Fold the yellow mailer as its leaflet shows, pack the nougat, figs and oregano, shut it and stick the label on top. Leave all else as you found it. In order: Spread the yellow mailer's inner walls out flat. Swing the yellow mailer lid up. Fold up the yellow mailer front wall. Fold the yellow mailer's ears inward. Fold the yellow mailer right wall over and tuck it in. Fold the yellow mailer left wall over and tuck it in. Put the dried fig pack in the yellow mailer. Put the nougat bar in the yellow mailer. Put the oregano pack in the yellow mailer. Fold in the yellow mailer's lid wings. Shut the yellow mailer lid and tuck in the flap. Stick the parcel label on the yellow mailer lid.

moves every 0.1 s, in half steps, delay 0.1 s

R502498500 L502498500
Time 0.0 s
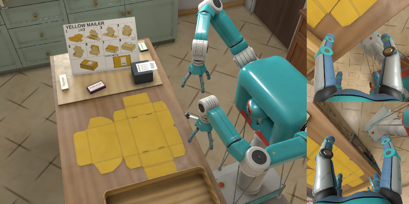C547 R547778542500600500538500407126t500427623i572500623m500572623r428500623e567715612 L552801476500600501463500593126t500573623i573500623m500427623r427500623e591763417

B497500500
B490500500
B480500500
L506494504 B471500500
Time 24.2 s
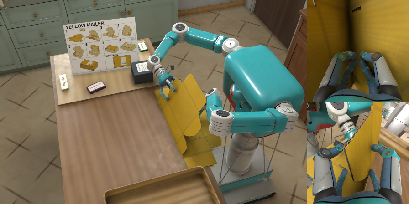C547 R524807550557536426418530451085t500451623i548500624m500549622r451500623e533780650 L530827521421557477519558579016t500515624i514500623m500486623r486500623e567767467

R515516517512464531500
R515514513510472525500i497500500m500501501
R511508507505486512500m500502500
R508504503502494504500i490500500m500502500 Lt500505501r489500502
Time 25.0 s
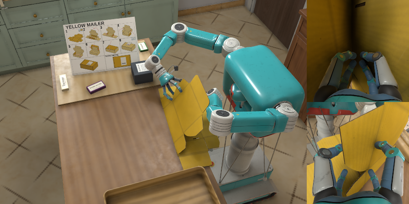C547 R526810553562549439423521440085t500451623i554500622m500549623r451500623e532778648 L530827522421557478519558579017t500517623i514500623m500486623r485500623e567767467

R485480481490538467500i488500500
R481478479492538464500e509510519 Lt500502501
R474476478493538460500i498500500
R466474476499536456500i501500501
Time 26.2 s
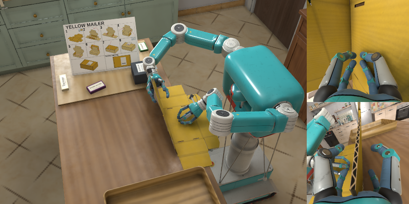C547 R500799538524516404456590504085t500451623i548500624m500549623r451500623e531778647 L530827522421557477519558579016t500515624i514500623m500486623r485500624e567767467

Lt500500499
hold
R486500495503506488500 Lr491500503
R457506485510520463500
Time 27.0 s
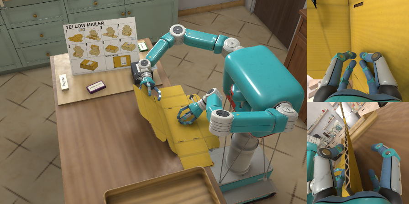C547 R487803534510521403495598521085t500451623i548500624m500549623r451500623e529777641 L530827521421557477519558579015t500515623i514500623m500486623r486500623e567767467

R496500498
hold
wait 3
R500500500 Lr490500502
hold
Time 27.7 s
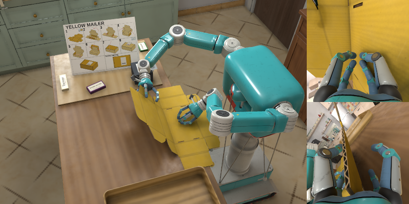C547 R485804533508522403501597523085t500451623i548500624m500549623r451500623e528776639 L530827521421557477519558579015t500514623i514500623m500486623r486500623e567767467

hold
hold
Rt500492500i509500500m500509500r491500500 L515468483505504486500t500509500i509500500m500491500r480500502
Rt500483500i518500500m500517500r483500500 L527434460508508469500t500517500i517500500m500483500r469500500
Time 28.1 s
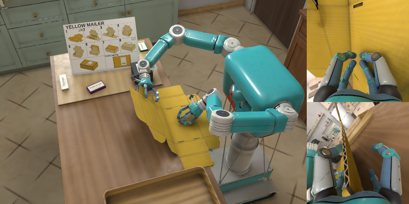C547 R485804534508522403501597523089t500449623i550500624m500551623r449500623e528776639 L531825520424561479523556579018t500516623i515500623m500484623r480500624e568765464

Rt500484500m500516500r484500500 L530434432510506463500t500524500i524500500m500476500r474500498
L528460412511502459500t500524500i526500500m500474500r481500498
Ri504500499 L528474402511500457500i519500500r491500500
L527476400511500455500r497500500
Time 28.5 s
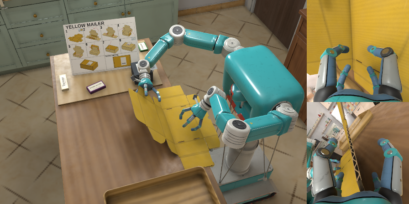C547 R485804533508523403501597523120t500433623i566500624m500566623r434500624e528776639 L537815502445582486540540582072t500544623i542500623m500458623r454500623e581757440

L528474402511500455500
L526476404511496459500
R504496502 L519488421514480469500
R506494502 L512500441519462479500
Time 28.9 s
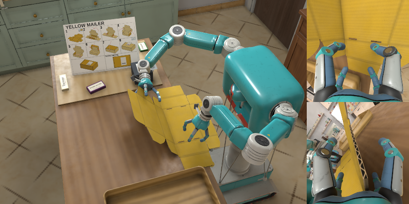C547 R485804533508523403501597523120t500433623i567500623m500566623r434500624e529776639 L543811482472596493543519588079t500546623i546500623m500454623r453500623e596757424

R506492504498502502500 L507510457519448485500
R508490503 L506514464519436491500e519506485
R508492505498500502500 L504516468518432493500
R508492503 L504516470515434491500
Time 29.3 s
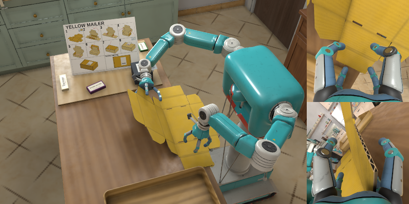C547 R486802534507522403500598522120t500433623i567500623m500566623r434500624e529775641 L544814473483598498500502600079t500546623i546500623m500454623r453500623e601759420

R508492503 L502518468515432491500
R508490503498500500500 L502518468515432491500
R508490505498500502500 L504516468513434489500
R508492505498500502500 L504516468511434489500
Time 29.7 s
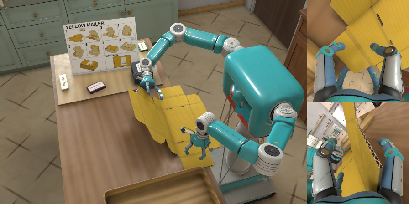C547 R488801535507521402499598521120t500433623i567500623m500566623r434500624e530775643 L544819466491600503450493586079t500546623i546500623m500454623r453500623e604761417

R508492503 L504516470509432487500e510504493
R508492503 L504516470507434487500e508500495
L503522480505454492500
R504494502498500502500 L501530490504476496500
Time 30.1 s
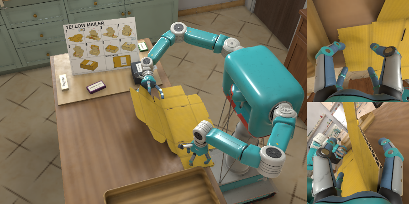C547 R489800536507520402499598520120t500433623i567500623m500566623r434500624e530775644 L545824460497600506417494555079t500546623i546500623m500454623r453500623e606763415

L502534496
L502532500
L502520502
R504498500500498504500
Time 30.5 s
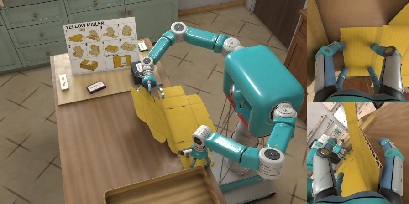C547 R489800536506519402498598519120t500433623i567500623m500566623r434500624e531775644 L545828460498600506415495552080t500546623i547500622m500453622r453500623e605765415

R522486507493488522500 Li500500501
R547470517487474543500e512504527 Lm500500502
R564468522485468553500 L502518500504500500500
R566472524484468555500
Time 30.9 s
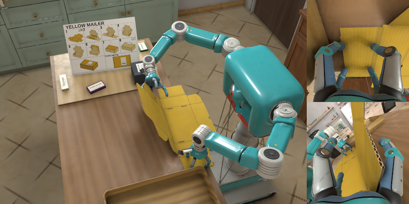C547 R498795539517515403469595509120t500433623i567500623m500566623r434500624e533776649 L545828460498600505414496551080t500546623i546500622m500453622r453500623e604765416

R564484524485468551500 Li501500502
R562494524487468547500 L504518500m500501502
R558502522489468543500
R551508521491466541500e505502508 Lm500501502
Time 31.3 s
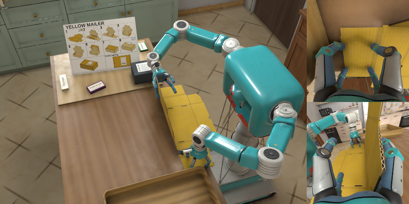C547 R511794545533514406440579491120t500433623i567500623m500566623r434500624e535778654 L545828460498600504414496551080t500546623i546500623m500453622r453500623e604765416

R547514521491466539500 Lm500501502
R543516519493466539500
R535520518496464536500
R529522514500462534500 Lm500501502
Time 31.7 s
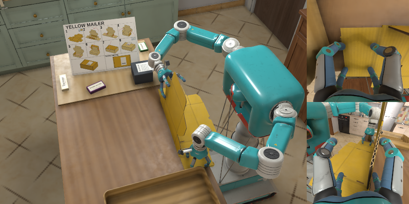C547 R522798550553522418423554465121t500433623i568500623m500566623r434500624e535780654 L545828460498600504414496551080t500546623i546500623m500453623r453500623e604764416

R525524512502464532500i498500501 Li502500501
R523526513504464534500
R519526513508464536500e488480475
R515526511511464537500
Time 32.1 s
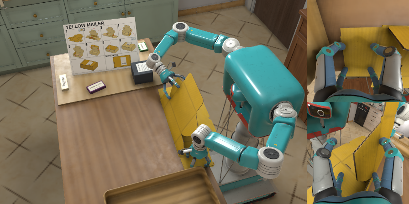C547 R527804553564537433423537447121t500433623i568500623m500567623r434500624e533779651 L545828460498600504414496551080t500546623i546500623m500453623r453500623e604764416

R515526511512462535500
R515526511514460533500i497500501
R513524507516464537500
R510522503521470541500i499500500 Li503500500
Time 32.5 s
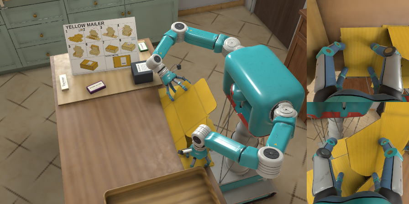C547 R531810557566561457433522429121t500433623i566500624m500567623r434500624e531775644 L545828460499600504414496551080t500546623i546500623m500453623r453500623e604764416

R510522501523474541500i500500499
R512526499525474540500e496462468
R514534499527474542500i499500500 Lm500500502
R518544497527478542500i498500501
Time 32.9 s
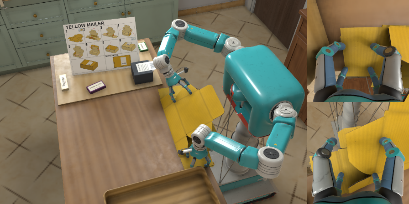C547 R532814558547586479442512419122t500433623i569500622m500567622r434500624e530767639 L545828460499600504414497552079t500546623i546500623m500453623r453500623e604765416

R520554497525482542500
R522560497525486538500i496500502m500499502
R518556495523490518500i495500502
Lm500499501
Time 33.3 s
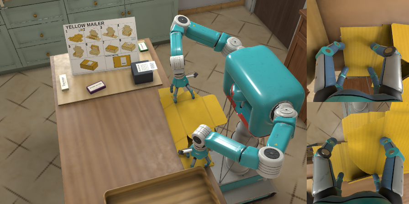C547 R533818558512599489446498416123t500433623i569500623m500569621r434500624e531759636 L545828460499600504415497552078t500546623i547500623m500454623r453500623e604765416

Rm500497504
R496500496500500500500i495500502 L496502496500500500500m500498501
Rm500496505
R498504496510498493500i495500501
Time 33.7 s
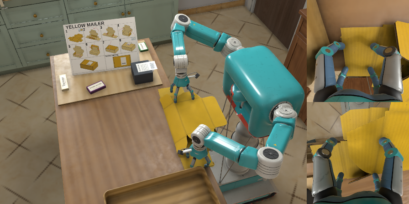C547 R532818558507599486445492417121t500433623i568500623m500567624r434500624e532758638 L544828459500600503415498552080t500546623i548500623m500453624r453500623e604765416

Ri494500501m500498501 Li501500500
Rm500499500 Li499500500
Li498500500
Rm500498500
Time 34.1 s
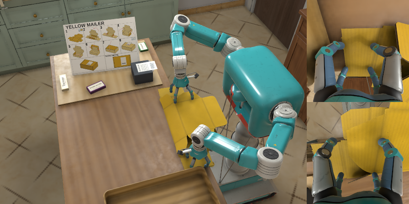C547 R532818558509599488446495416121t500433623i566500623m500567624r434500624e532758637 L544828459499600504414498552080t500546623i548500623m500453624r453500623e604765416

Rm500498500 Lm500499500
Rm500498500
Ri497500501m500498500
Rm500498500
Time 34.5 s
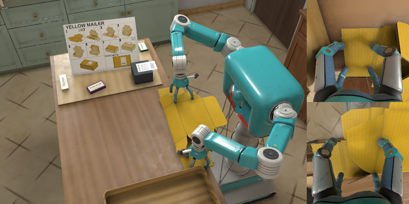C547 R532818558509599489446496416121t500433623i565500623m500567623r434500624e531758636 L544828459499600504414497552080t500546623i547500623m500453624r453500623e604765416

R502500498495506482500 L500504500
R498494498486514463500i498500500m500497500
R496490498483518453500 L500506500
R496486498483518451500 L502508500
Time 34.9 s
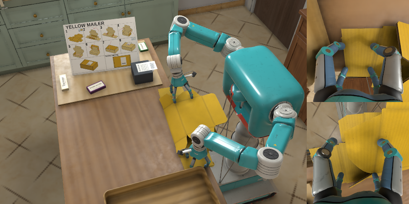C547 R532816557529593479439501421120t500433623i564500624m500566623r434500624e531763640 L544828459499600504414497551080t500546623i547500623m500453623r453500623e604765416

R496484498483518449500i501500500 L502508500
R496484498482516447500 L502510500i499500500
R496484496484514447500i502500500 L502512500
R496486496486516447500i502500500m500498502e494540500 Lm500501500
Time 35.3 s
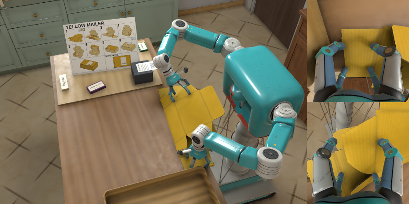C547 R532813557558573464434516427120t500433623i565500623m500567622r434500624e530772643 L544828459499600503414497552080t500546623i547500623m500452623r453500623e604765416

R493482492487522453500e501528510 L502514500
R489476491487532461500
R485474489488538465500
R485472487490538465500 L502512500
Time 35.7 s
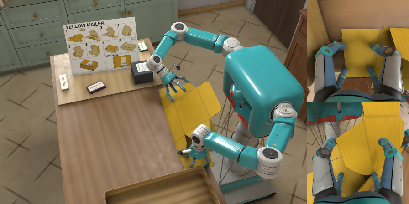C547 R530808555567551446428530438120t500433623i567500623m500566624r434500624e531776645 L544828459499600503414497551081t500546623i547500623m500452622r453500623e604765416

R485472485492536464500 Lm500502501
R483472485494534464500m500499500
R479472485496534466500
R475474484500536468500 Lm500503502
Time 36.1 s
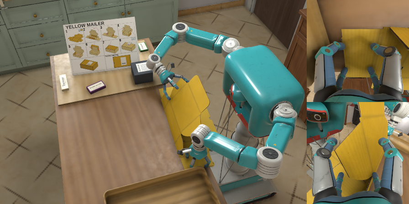C547 R526802551561530427424548456120t500433623i567500623m500566624r434500624e533780651 L544828459499600503414498552081t500546623i547500623m500452622r453500623e604765416

R471476482502536468500
R467478480504536468500e507494512
R461480481506534466500m500501500e502492504
R458482479506532464500e500496500
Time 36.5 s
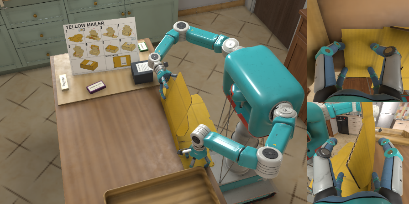C547 R517796547543518411431570481120t500433623i567500623m500566624r434500624e535780654 L544828459499600503414498552080t500546623i547500623m500452623r453500623e604765416

R450488477509534461500e495492492 Lm500504501
R446496476513532459500e493488486
R442502474513532457500e489490479 Li500500501
R440508476513532453500e488488477
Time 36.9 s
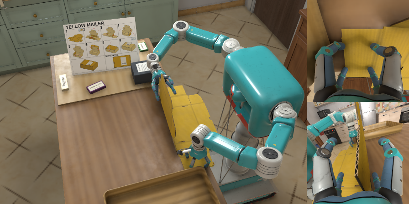C547 R507795542527515405451587500121t500433623i567500623m500567624r434500624e534778653 L544828459499600503414498552080t500546623i547500623m500452623r453500623e604765416

R438516478515530451500e488494475 Lm500504502
R440522478515530451500e488492473
R459520483510522465500
R484506493505510488500 Lm500505501
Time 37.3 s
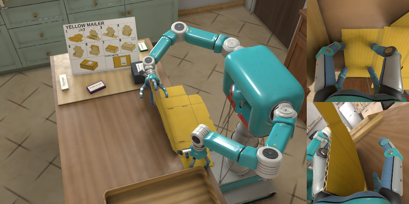C547 R493800537511518402489598517121t500433623i567500623m500567624r434500624e531776646 L544828459499600503414498552080t500546623i547500623m500452623r453500623e604764416

R498500498502502498500
hold
R502498500
R499490518 L502514502504500502500
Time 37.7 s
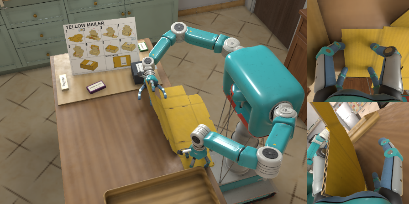C547 R492800537510519402490598518121t500433623i567500623m500567624r434500624e531776645 L544828459499600503414498552080t500546623i547500623m500453623r453500623e603765416

R499482542 L502514504504498502500
R498478556 L504512506
R500478558 L505512508504496502500
R500474562 L507512510m500506500
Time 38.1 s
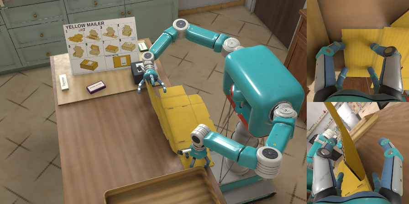C547 R492796548510519402490598518121t500433623i567500623m500567624r434500624e535773653 L544828459499600503413498550080t500546623i547500623m500452623r453500623e603764416

R502472566 L507512510504496500500
R505470568 L507512510504496500500i498500500
R507468568e533476538 L507512510504496502500i496500500
R505476548 L507510510504496502500i494500500m500504501
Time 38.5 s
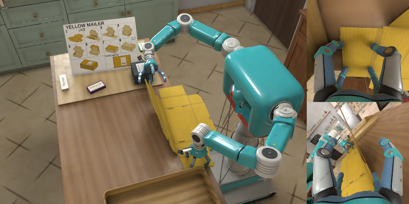C547 R492790563510519402490598518121t500433623i567500623m500567624r434500624e542769662 L545828461499600502412498548078t500546623i551500623m500454623r453500623e603764416

R503488520 L507510510506496500500i493500500
L505510508
L502510506504498500500i494500500m500502501
L504490506m500501501
